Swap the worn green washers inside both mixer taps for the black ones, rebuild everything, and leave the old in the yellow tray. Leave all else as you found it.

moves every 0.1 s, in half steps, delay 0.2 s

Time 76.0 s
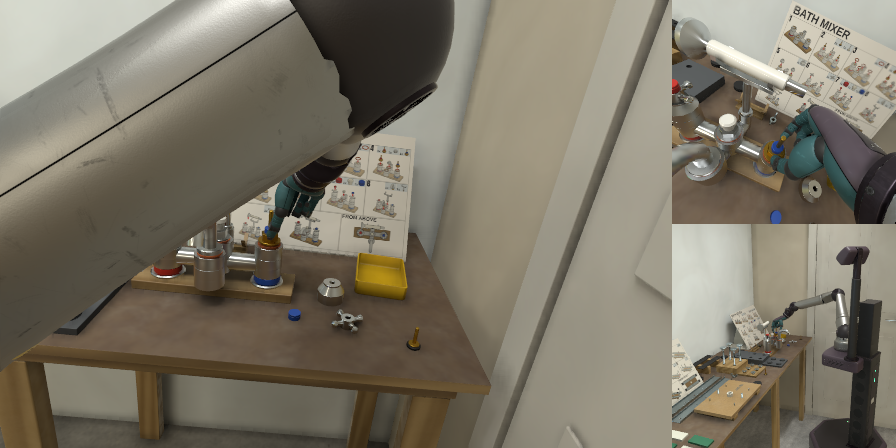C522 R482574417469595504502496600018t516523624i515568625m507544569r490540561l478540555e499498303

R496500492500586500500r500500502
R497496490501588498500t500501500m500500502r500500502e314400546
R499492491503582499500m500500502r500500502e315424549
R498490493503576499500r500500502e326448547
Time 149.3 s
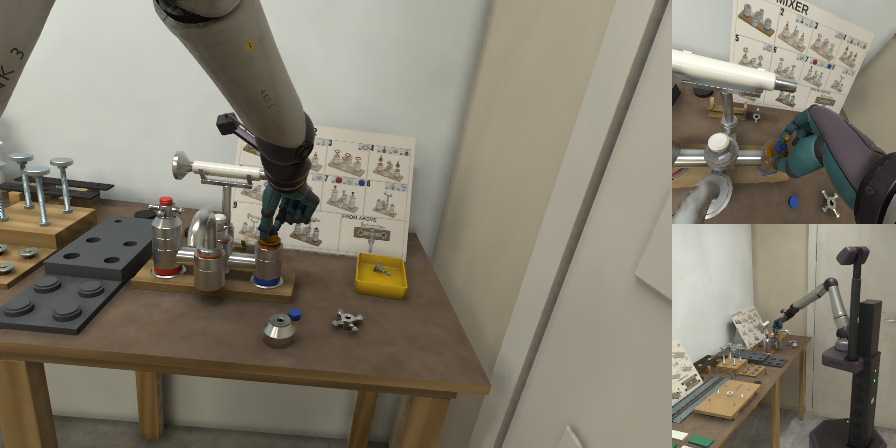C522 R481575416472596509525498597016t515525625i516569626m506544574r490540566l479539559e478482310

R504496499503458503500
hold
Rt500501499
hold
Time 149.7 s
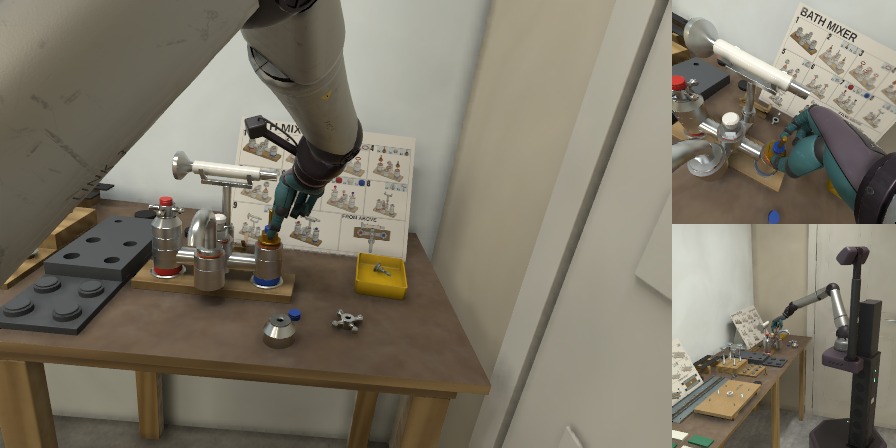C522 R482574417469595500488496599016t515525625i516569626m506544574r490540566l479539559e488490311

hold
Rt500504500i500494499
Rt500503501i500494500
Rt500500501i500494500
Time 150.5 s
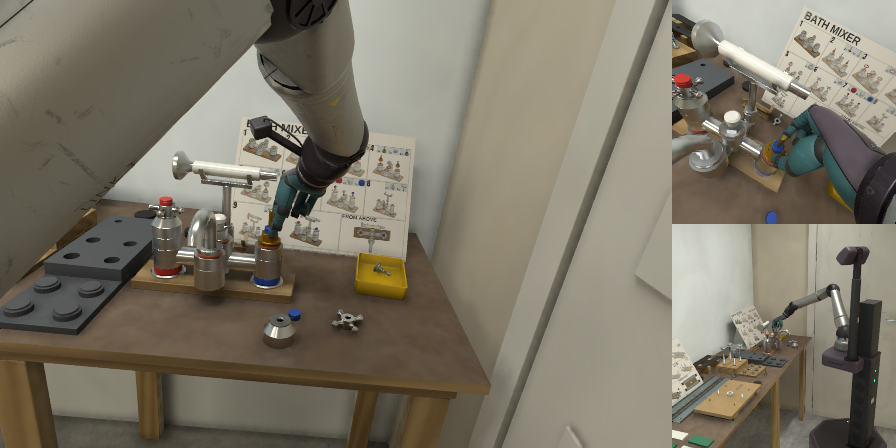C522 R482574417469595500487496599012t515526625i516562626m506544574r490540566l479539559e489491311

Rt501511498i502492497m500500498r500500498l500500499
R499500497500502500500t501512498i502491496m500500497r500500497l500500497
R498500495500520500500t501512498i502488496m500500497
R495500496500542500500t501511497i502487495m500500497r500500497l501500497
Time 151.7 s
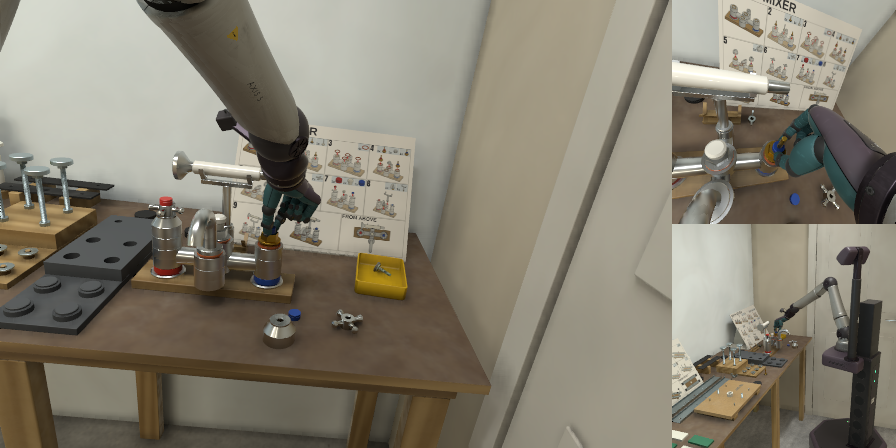C522 R482573416475595519554497584006t514531624i516559626m506544566r491541558l479540553e458475313

R493502495501562498500
R492502497501564498500
R492502497501574498500m500500499r500501499l500501499e342536550
R490502499501584498500e343552553
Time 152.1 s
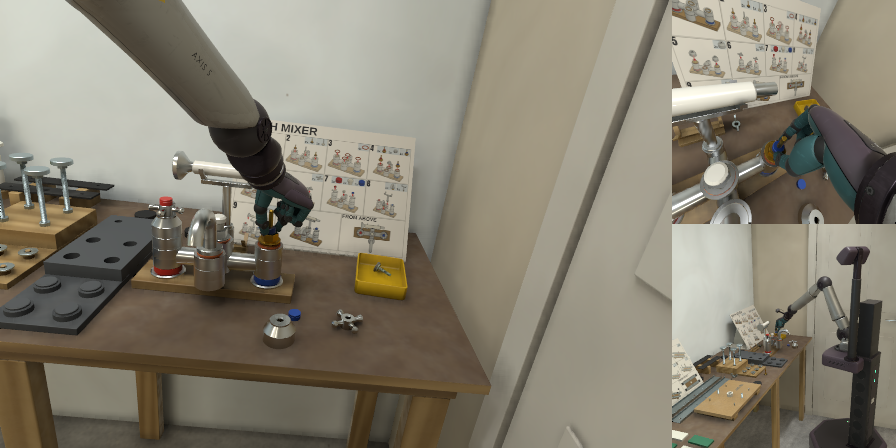C522 R482573415483595526579497562006t514531624i516560626m507545563r490542557l478541552e436474320

R490502499501598498500e346570558
R489500500501608496500e356588566
R487500502501616496500e378602574
R487500502499620496500e414610582
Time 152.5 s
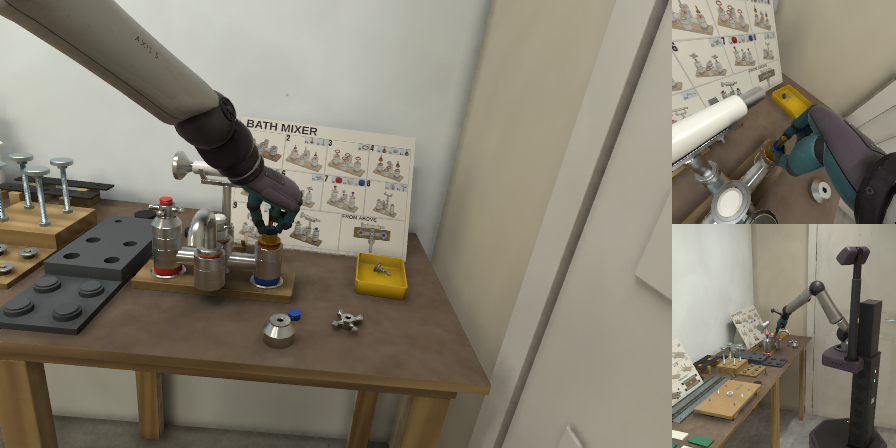C522 R481574415495595530598498522006t515531624i516560626m507545563r490542556l478542551e414483328

R488500504499612496500
R490500505499600497500
R492502504501572498500
R495502502501544498500
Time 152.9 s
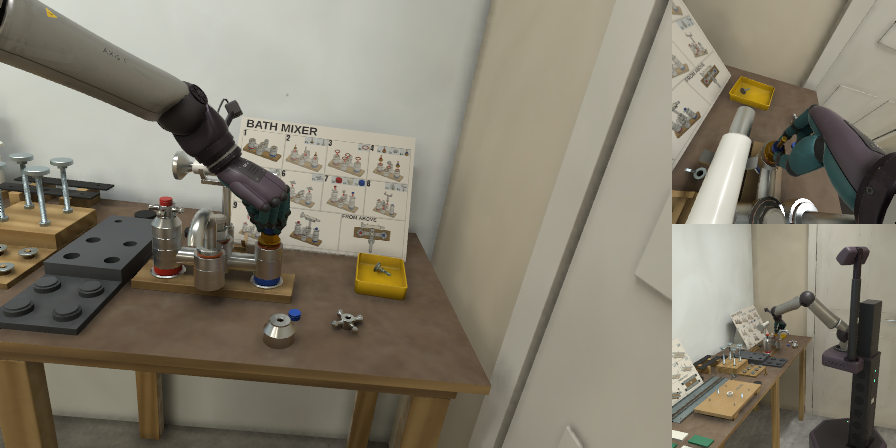C522 R480573415515595527592497461006t514531624i515560626m507545563r490542556l478542551e403498339

hold
hold
hold
hold
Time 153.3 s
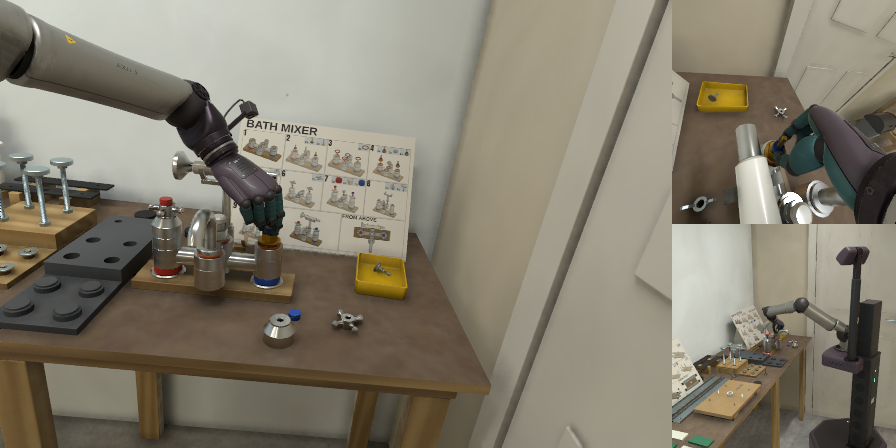C522 R480573415522595522579496439006t514532624i515560626m507545563r490542556l478542551e403503344

Rt504511497i502485495r500501500
R500500500500496500500t502505499i501493498
R500500500500492500500t500499500i500501500r500499500
R502500501500490500500t500497500i500502500r500499500
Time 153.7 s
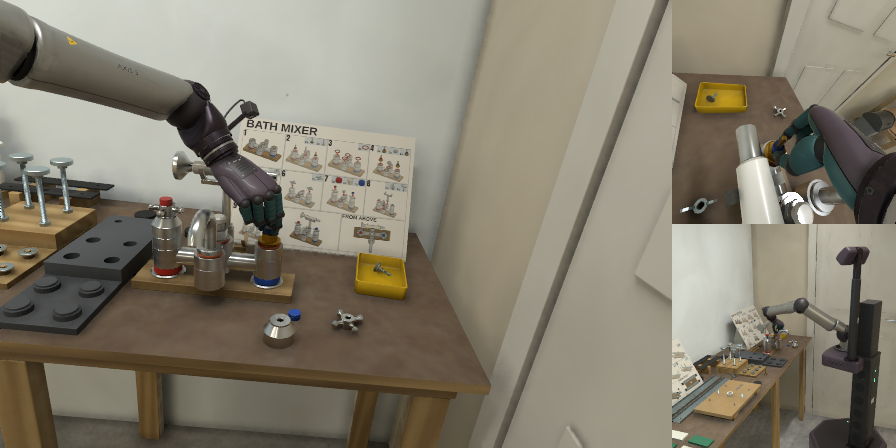C522 R480573415522595522579496439006t514532624i515560626m507545563r490543556l478542551e403503344

R502500501500488500500t500495500i500504500
R503500499500484500500t500492500i499508499m500499503r500499502l500499502
R501500496500478500500i500507499r500499503l500499503
R504498495500462500500t501498500i500504499m500499507r500499507l501497504
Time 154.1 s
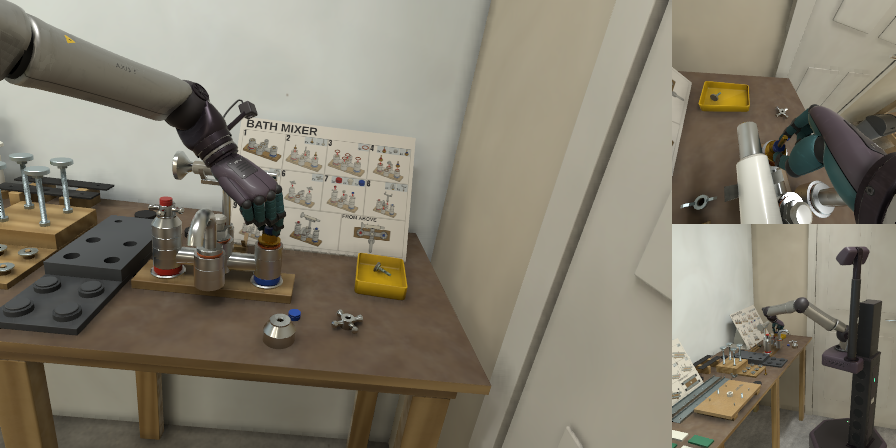C522 R480574416521595523582496443012t514528624i515565626m507545563r490542556l478542551e403502343

R506498496500442500500i500499500m500500506r500499506l501499505
R508498496500416500500t501502500m500500506
R508498496500394500500m500499504r500500502l500500503
R510500495500382500500m500499503r500500502
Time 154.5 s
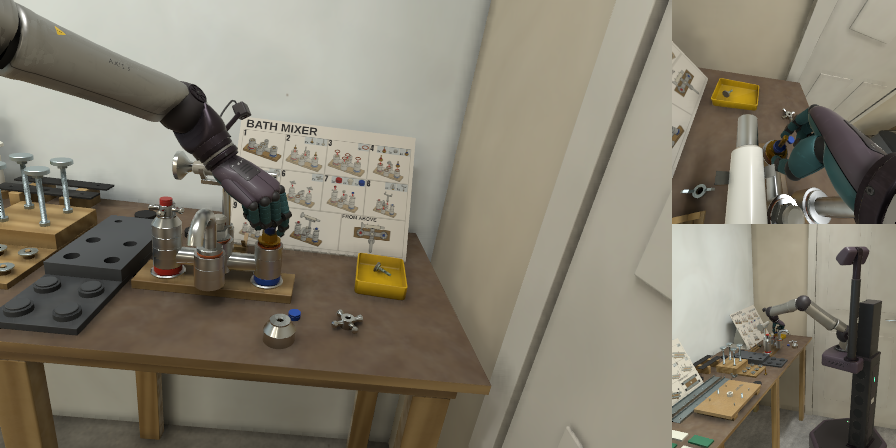C522 R480574416515595527593496462017t515524624i515569625m507544570r490540563l479539556e403495337

R510500497502380501500r500500502l500500502
R507498498502392501500
R506494500503410499500e641436444
R504492499503424499500e634454452
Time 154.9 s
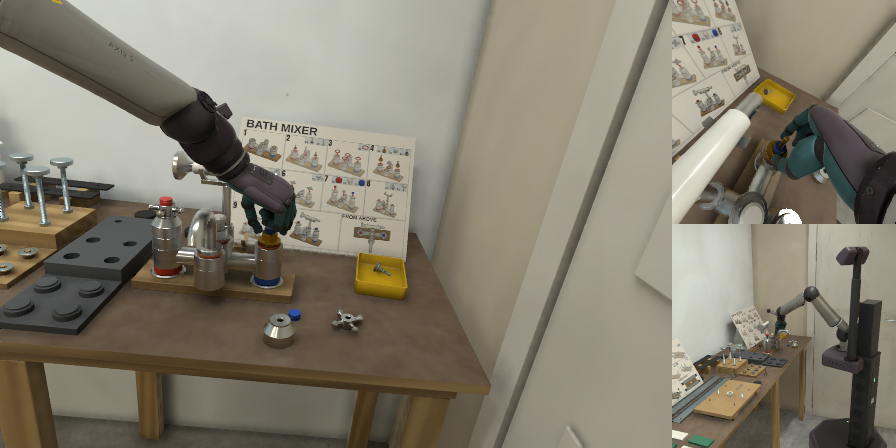C522 R481575416496595530598497522015t515525624i515568625m507543574r490540566l479539559e418480326

R504492499503432499500t500500501e634468456
R506494500502436501500e641480455
R506494502502438501500
R506494502504438501500e648504455
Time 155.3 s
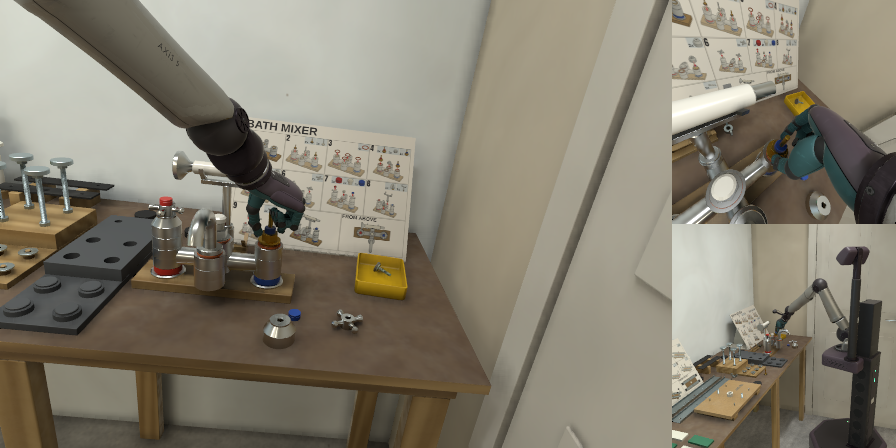C522 R481575416484595526580497560016t515525624i515569626m507543574r490540566l478540559e439474319

R505492504504438501500
R505494504502434501500e638526464
R504494506501420503500
R504494506501408503500e652562478
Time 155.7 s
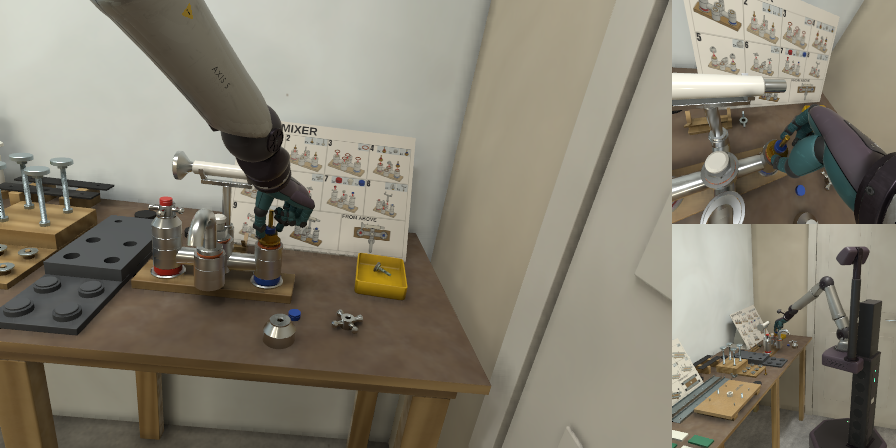C522 R481575416477595519556497583015t515525625i515568626m507543574r490540566l478540559e460475313

R506492506503402503500
R507490505503404503500
R506494502503430503500
R504496499503458503500t499500499
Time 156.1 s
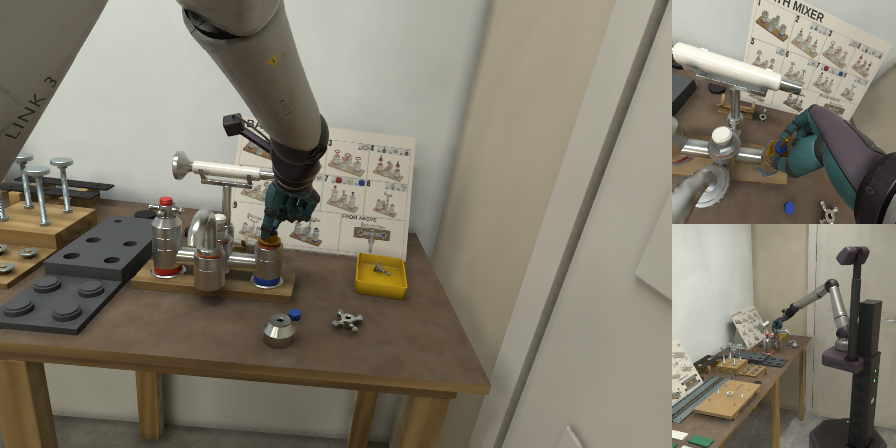C522 R481574417471595506512497599016t515525625i515568626m507543574r490540566l478540559e482485311

R501498498501482503500
hold
hold
hold
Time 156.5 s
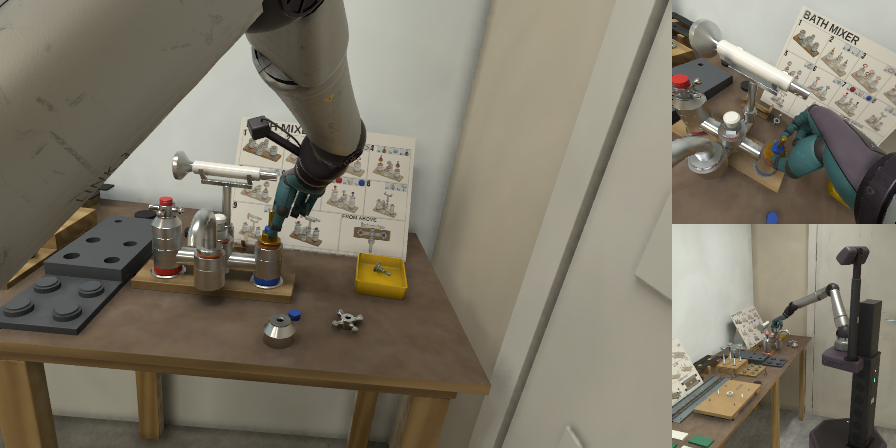C522 R482574417469595500487496599015t515525624i515568626m507543574r490540566l478540559e488490311

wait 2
Rt500504500i500494500
hold
Ri500494500
Rt500503501i501494500
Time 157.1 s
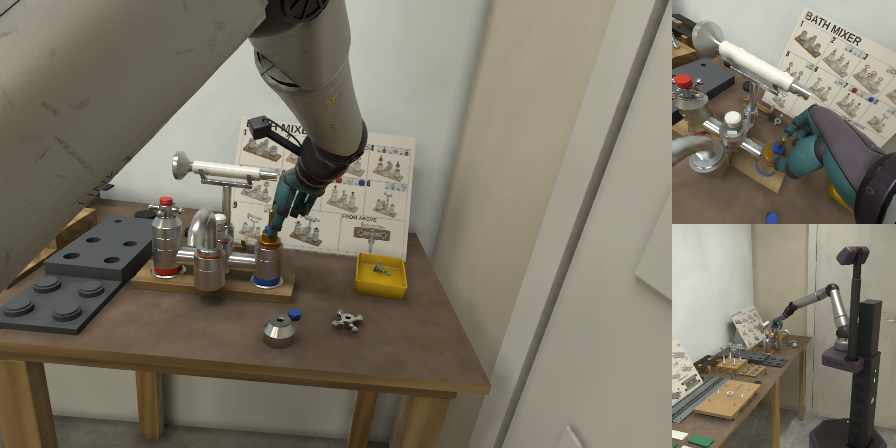C522 R482574417469595499487496599011t515528624i515564626m507543574r490540566l478540559e488490312

Rt500504500i501494500
Rt500505500
Rt501505498i501494498
Rt501510497i502489496m500501498r500500498l500500498
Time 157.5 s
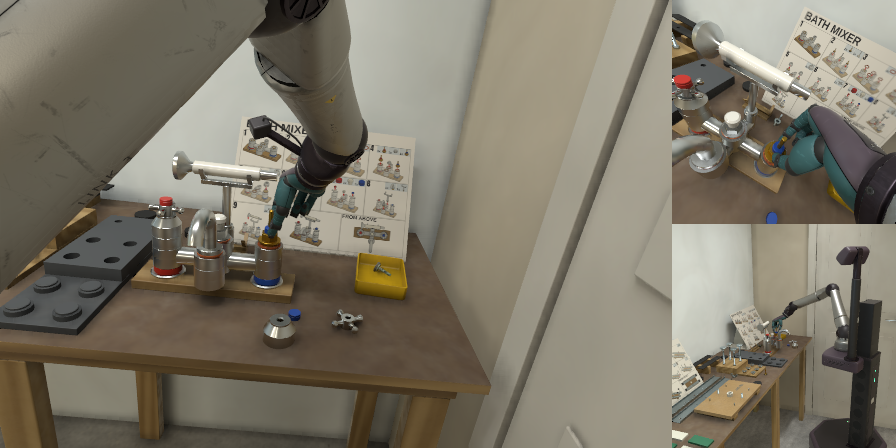C522 R482573417469595499487496599007t515529624i516560626m507543574r490540566l478540559e488490312

Rt501515495i502484494m500500497r500500497l501500497
Rt501510497i502489496m500500497
R499500497500510500500t501506499i501494498m500500497r500500497l501501498
R499500496500530500500m500500497r500500497l500500498
R498500493500558500500m500500497l500500498
R496502492500584500500t501507498i501493498m500500497r500500497l500500498
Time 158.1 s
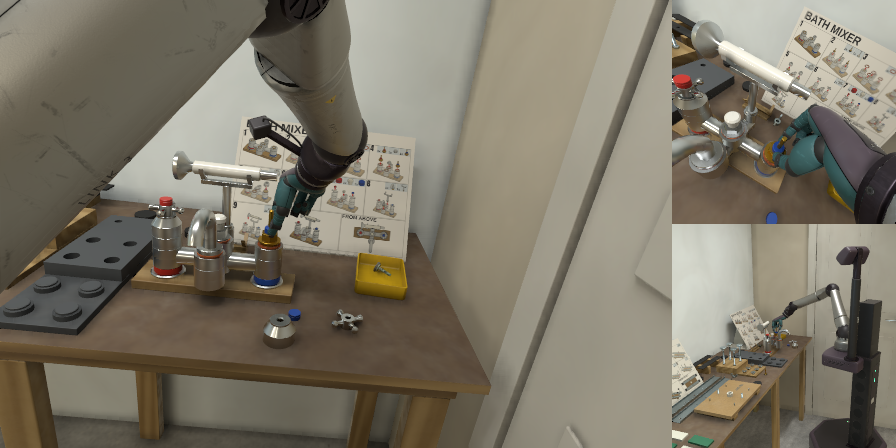C522 R482574417469595500489496599007t515530624i516559626m507544570r490540562l479540556e487489311

R495502490500596500500t501509498i501491497m500500497l500501498
R495502490501592498500t502510498i501490497m500500497r500501498l500501498
R496502492501580498500t503511497i502488496m500500497r499501498l500501498
R496502492501572498500t503512497i502487496m500501498e361468533
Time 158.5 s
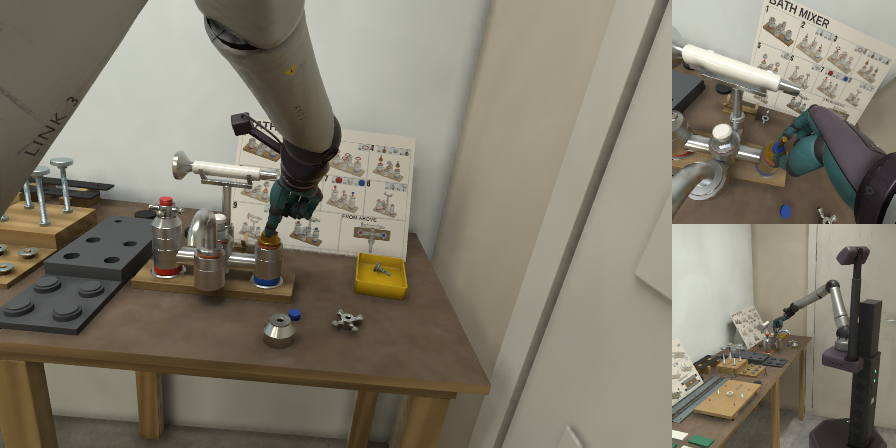C522 R482574417471595512530497595007t513530624i516560626m507544566r491540559l479541553e470478311

R496502494500566500500t504514496i503485495m500501498r500501498
R496502494502564501500l500501499
R493502495500562500500r500501499e352504545
R493502495501562498500r499502499e352514545
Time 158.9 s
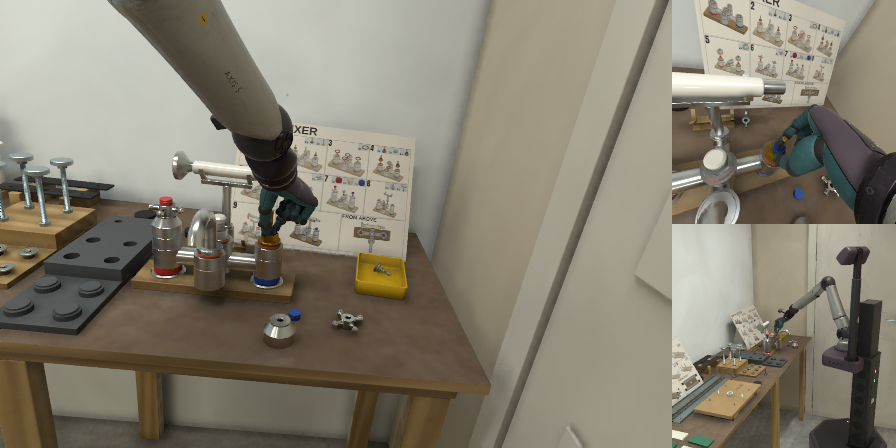C522 R482574416478595522564497577007t514531624i516560626m507545563r490541557l478541552e449474316

R492502497501568498500e347530548
R492502497501578498500e341546552
R491502497499590497500e338564557
R490502499499604497500e344584563
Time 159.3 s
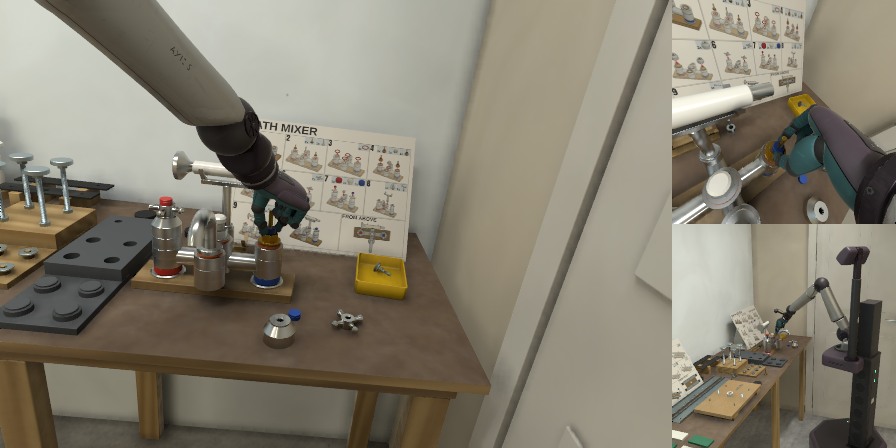C522 R482574415486595528586497551006t514531624i517560626m507545563r490543556l478542551e427477323

R487500500499614496500
R487500502499620496500
R489500502499618496500t505513496
R489500502501606498500
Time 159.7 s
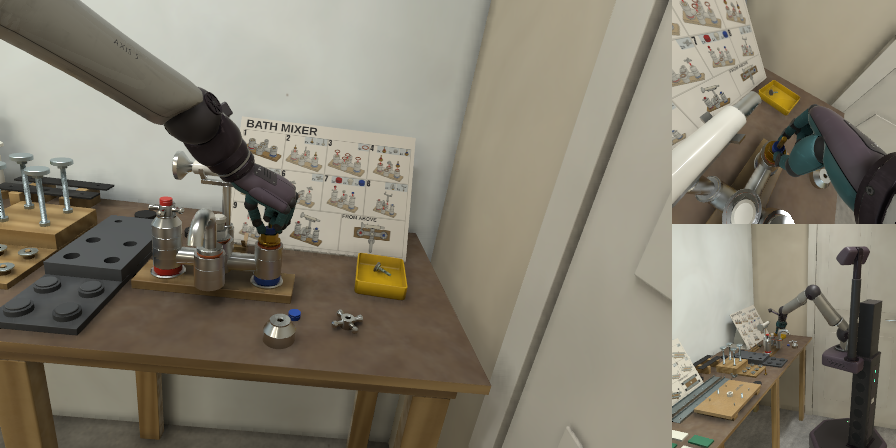C522 R481574415503595530600497499006t514531624i517560626m507545563r489543556l478542551e405490332

R490502503501586498500
R493502502500556500500
R495502502500530500500
R497500501
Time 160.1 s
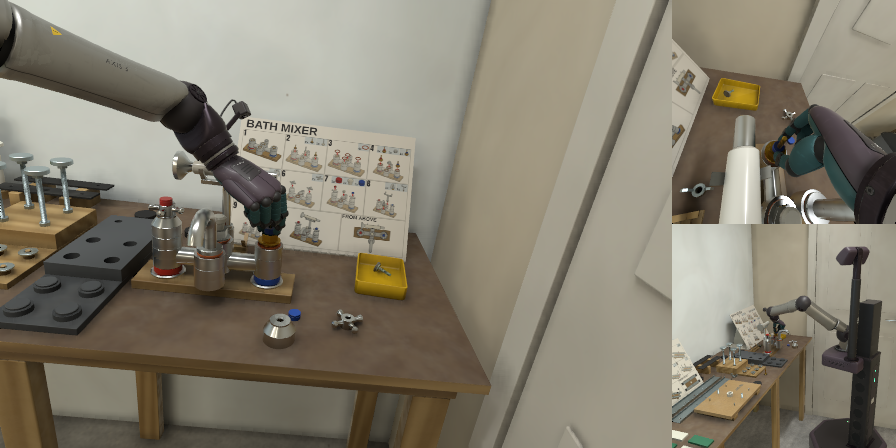C522 R480574415520595525584496447006t514531624i517560626m507545563r489543556l478542551e402503343

hold
hold
hold
R500500500500496500500t504508498i501489496
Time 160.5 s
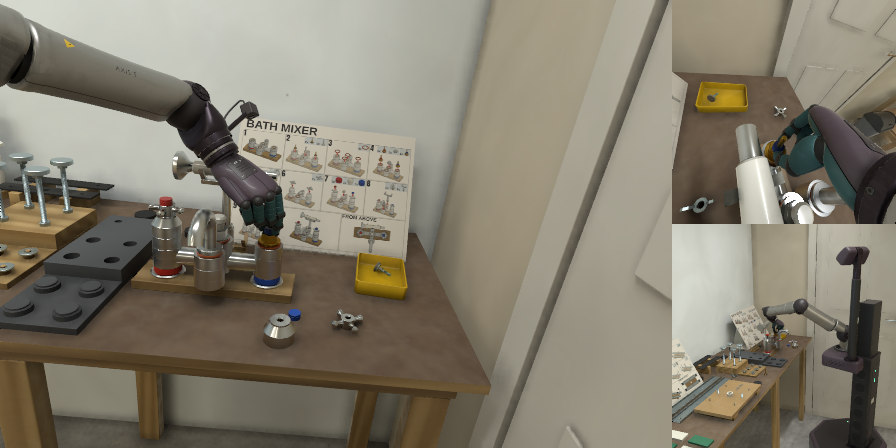C522 R480574415522595523579496439006t515531624i517560626m507545563r489543556l478542551e402505344

R500500500500492500500t501502499i500497499
R500500500500490500500t500499500i500501500
R500500500500490500500t500496500i500503500
R501500498500486500500t500494500i500506499m500500501
R503500499500478500500t500493500i499507499m500499505r500499502l500500503
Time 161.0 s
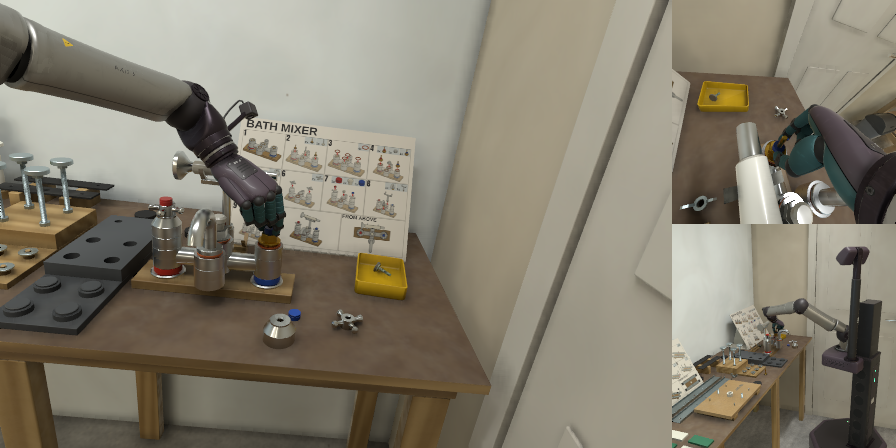C522 R480574415521595523582496442008t514530623i516563626m507545563r489543556l478542551e402504343

R505500498500462500500t501498500i499507499m500498507r500498506l500499504
R506498496500442500500t501500501i499502500m499499507r500499504l501497506
R508498494500416500500i499499500m499500506r500499506l501498503
R510498495500394500500r500499505l500500502
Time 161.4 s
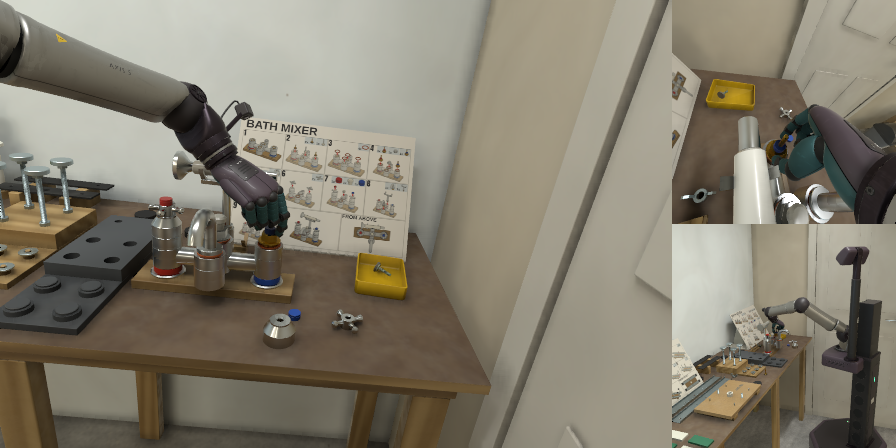C522 R480574416518595526589496454017t515525624i516570625m507543569r490541560l478541554e401500340

R510500495500382500500r501498503l500500502
R510500497500380500500m500500502r500500502
R507498498502392501500r500500501
R504494499503410499500l501500501e645432443
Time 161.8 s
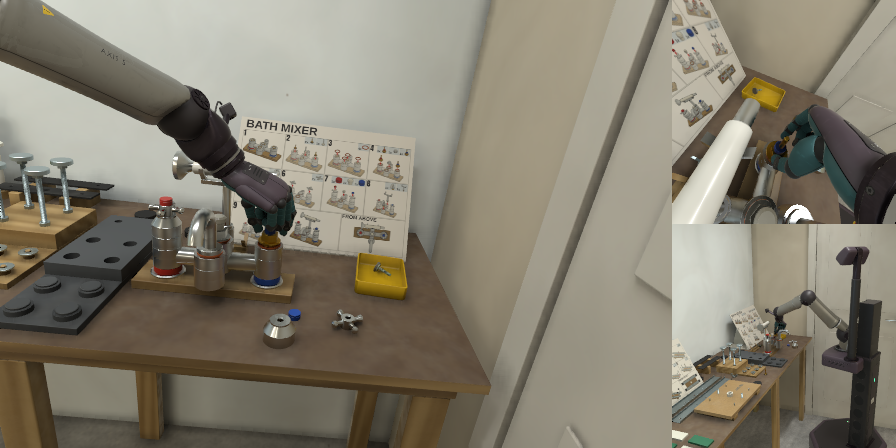C522 R481574416501595530600497506016t515525625i515569625m506543573r490540565l478540558e411485329

R504492499504424499500t499500500e639452450
R504492499503432499500l500499501e637466455
R506494500502436501500l500499501e643478455
R506494502502438501500
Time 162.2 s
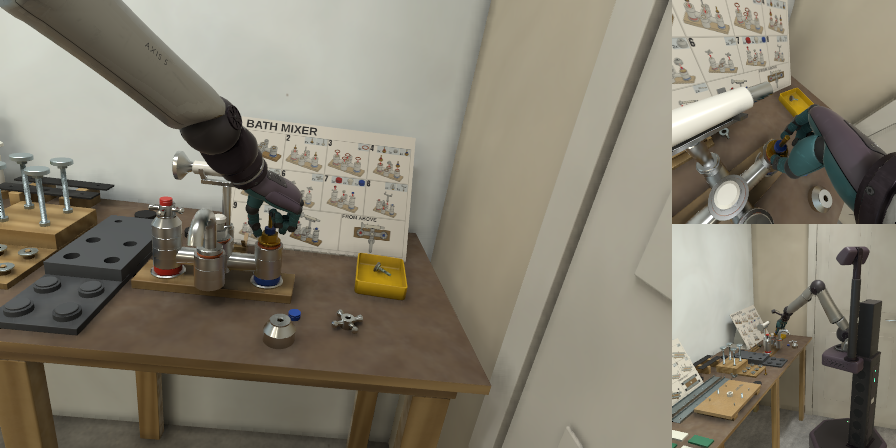C522 R481575416486595527585497553016t516525625i515569625m506543574r490540566l479540559e433475321

R506492502502438501500e648502455
R505492504502438501500e640512458
R505492504502434501500e638524464
R504494506501420503500e649542468
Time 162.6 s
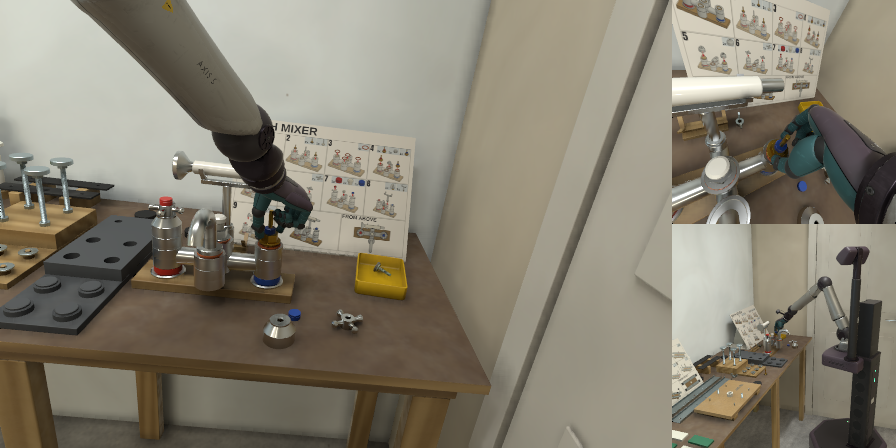C522 R481575416479595521563497578016t515525625i515569625m506543574r490540566l478539560e455474315

R504494506503406503500
R506492506503400503500
R506492506505404504500
R506492502503430503500
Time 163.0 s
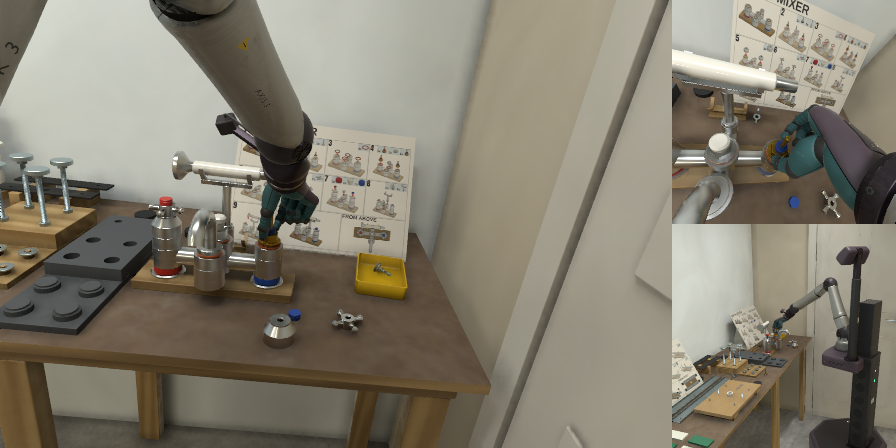C522 R481575417472596509525498597016t515525625i515569625m506543574r490540566l478539560e477482311

R504496499503458503500
Rt499502499
hold
hold
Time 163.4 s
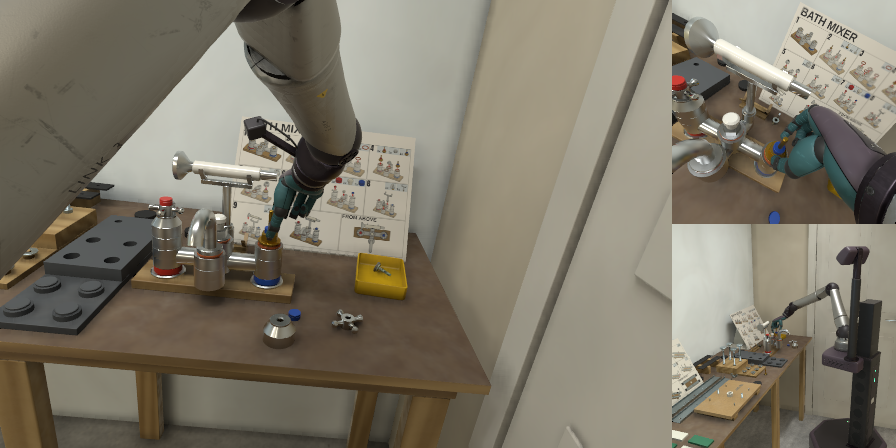C522 R481574417469595500488496599016t515525625i515569625m506543574r490540566l478539560e487489312

Rt500499500
hold
hold
R498498499
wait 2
Rt500504500i500496500
hold
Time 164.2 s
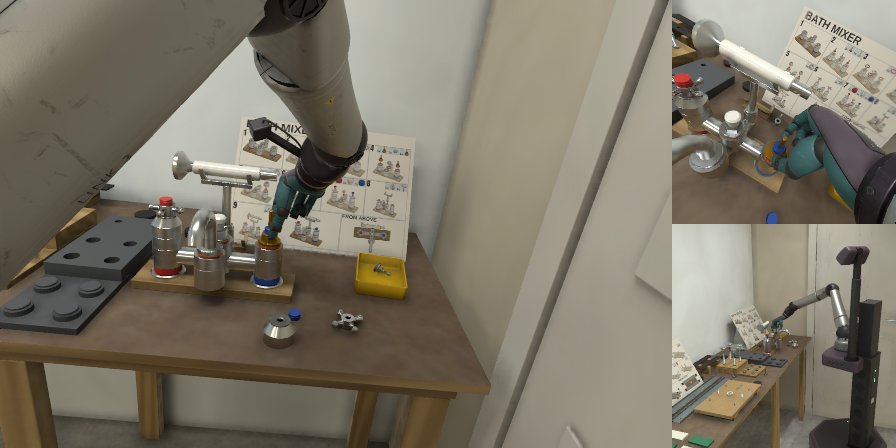C522 R482574417469595500487496599016t515525624i515569625m506543574r490540566l478539560e487490312

Ri500495500
Rt500498500i500495500
Ri500495500
Ri500495500
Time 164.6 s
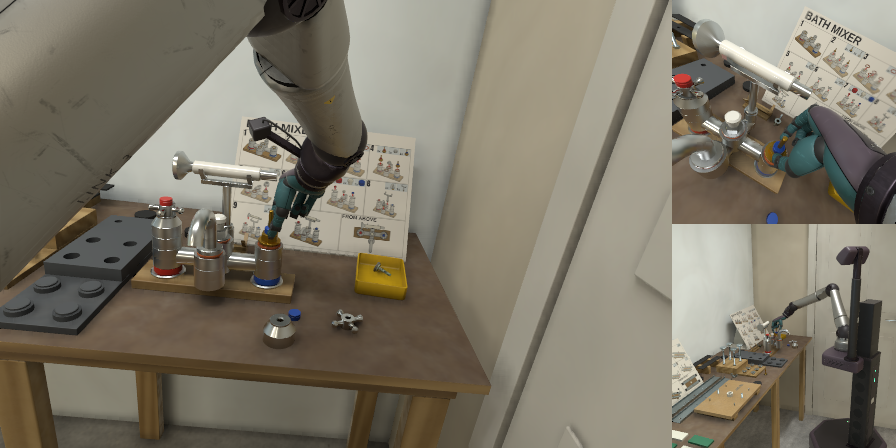C522 R482574417469595500487496599011t515527624i515564625m506543574r490540566l478539560e487490312

Ri501495500
Ri501494500
R499500497i500497499
Rt501506499i501494497m500500499l500500499
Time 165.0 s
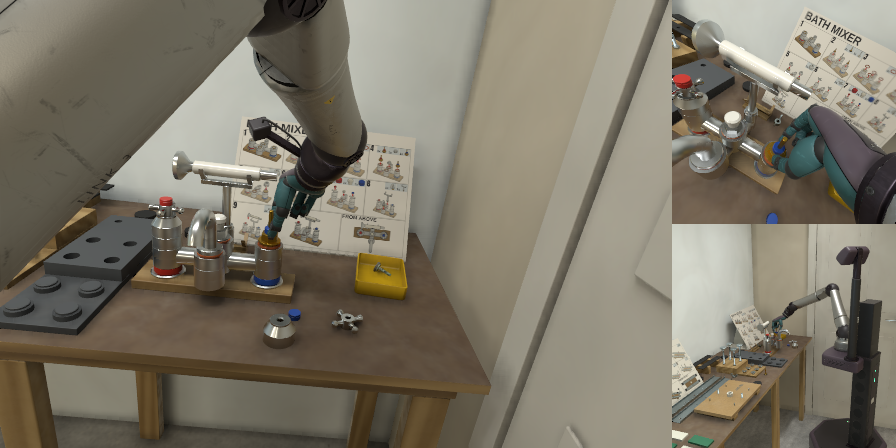C522 R482574417469595500487496599011t515525624i516560626m506543574r490540566l478539560e487490312

Rt501511498i502489496m500500497r500500497l501500497
Rt501514497i502485495
R499500496500510500500i502486495m500500497r500500497l501501497
R499500496500530500500t501512497i502485495m500500497r500500497l501501497
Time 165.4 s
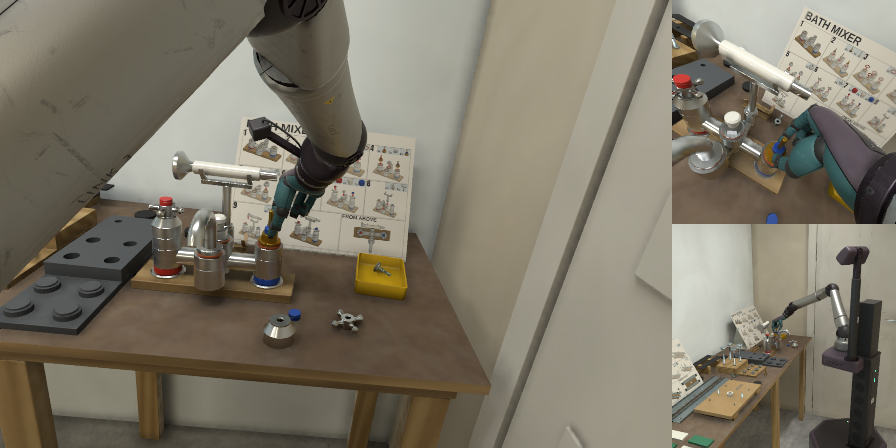C522 R481574417469595500487496599007t515529624i516559625m506543572r490540564l479539557e487490312

R498500493498558499500m500500497
R497502490498586499500m500500497r500500497l500500498
R496502488498598499500t503513497m500500497r500501497l500500498
R496502488501592498500
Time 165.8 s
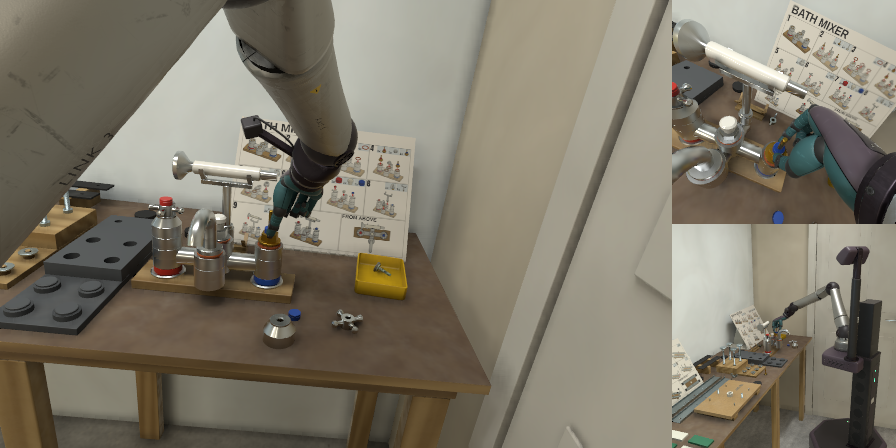C522 R481574417469595506510497599007t514529624i516558625m506544569r490540560l479540554e480484310

R495502490501580498500m500500497r500501498l500501498
R495502490500570500500e361470531
R494502492500566500500m500500497r500501498e359482537
R494502492500564500500e356494540
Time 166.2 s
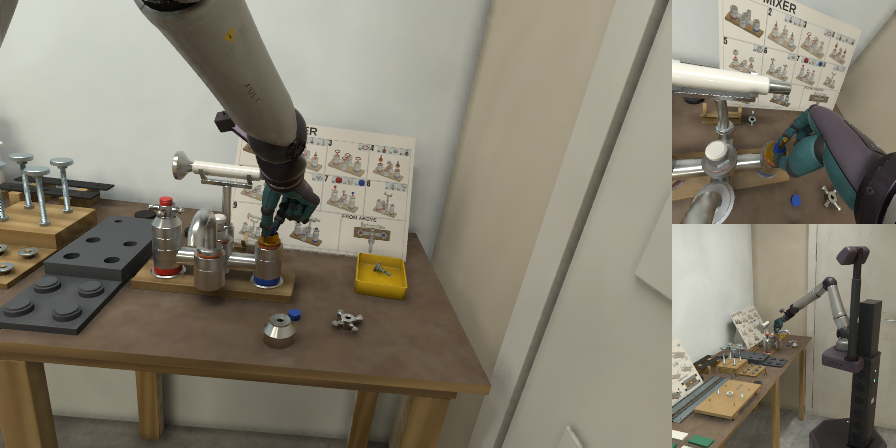C522 R482574416476595519554497584007t514529624i516559626m506544565r490541558l479541552e459475314

R494502494500562500500t503512497m500501498r499501499l500501499e350504545
R492502493500562500500e350516546
R491504495500568500500e345532549
R491502495498578499500e337548553
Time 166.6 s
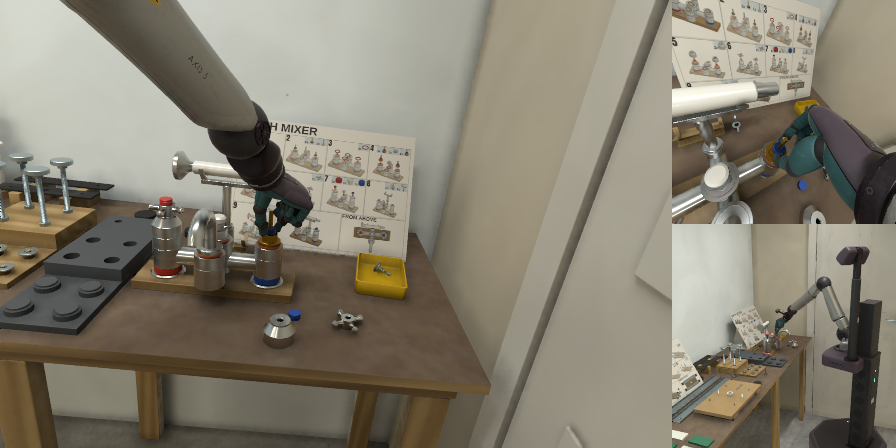C522 R482574416483595527579497562007t514529624i516559626m506545563r490542556l478542551e438474319

R489502494498590499500e338568557
R489502496499602497500e342588563
R486502497499612497500
R485500499501620498500
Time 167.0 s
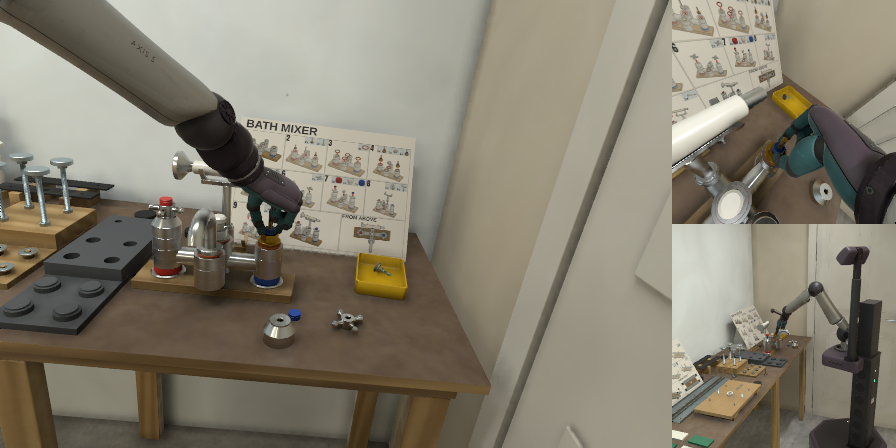C522 R481574416496595531598497522007t514529624i516559626m506545563r490542556l478542551e414483327

R485500501501618498500
R487500502501606498500
R487502502500586500500
R491502501500558500500
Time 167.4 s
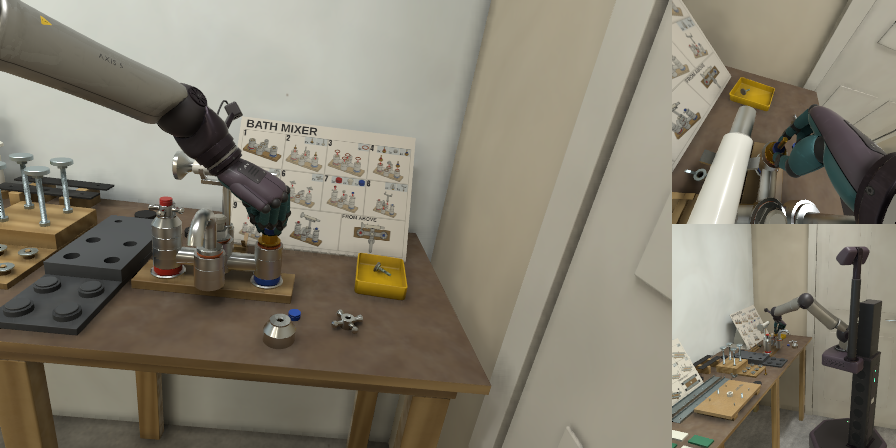C522 R481574415516595527592496461007t514530624i516559626m506545563r490542556l478542551e400499339

hold
hold
R496500501
hold
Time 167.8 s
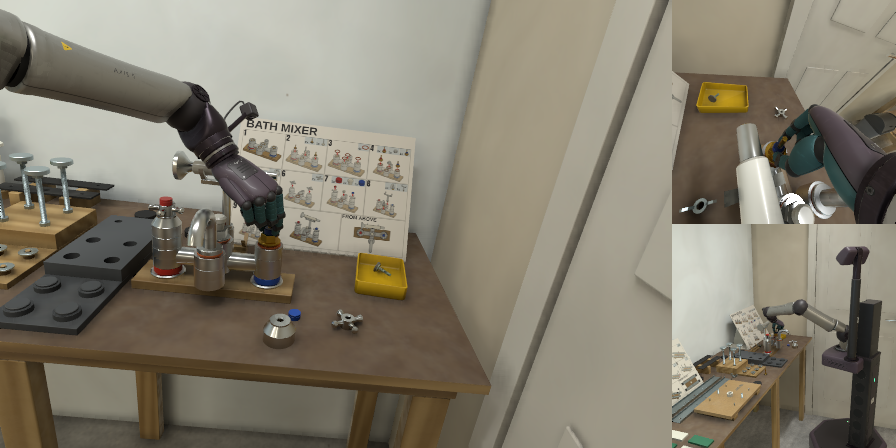C522 R480574415523595522579495439007t515530624i516559626m506545563r490542556l478542551e401506344

hold
R496500501501496503500t502508498i502489496r500501500
R496500501501492503500t501502499i501497499r500501500
R497500501499490502500t500499500i500501500r500499500
R497500501500488500500t500496500i500503500r500499500
